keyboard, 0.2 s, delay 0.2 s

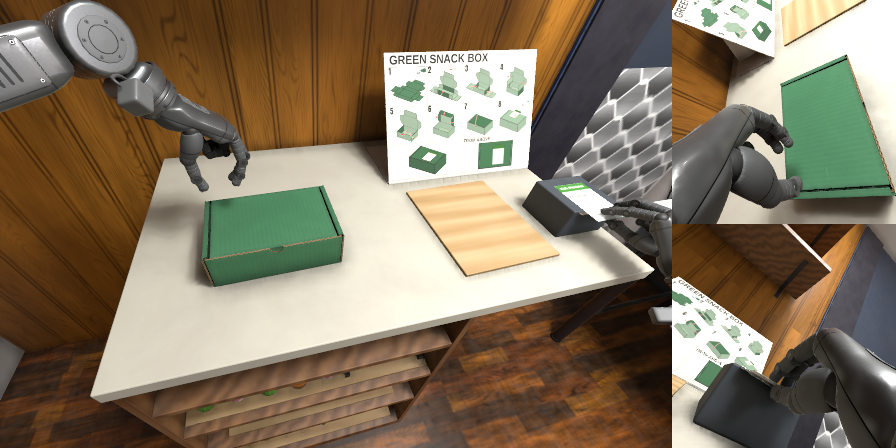R 558 368 431, -23 31 92, -8 -95 30, 0, tips 15 39 125, 25 53 126, 6 53 126, -10 40 66, -22 39 60. L -182 293 403, -7 100 -5, -81 -8 -58, 35, tips 15 -22 125, 23 -72 126, 6 -72 125, -10 -40 66, -21 -39 60. Base. Head -14 34. Camera 445, 3 69 72, 100 -4 0

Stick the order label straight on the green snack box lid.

R> thumb 0 4 -2 index -1 -2 -1 middle 0 -2 -1 ring 0 0 -1 little 0 0 -2
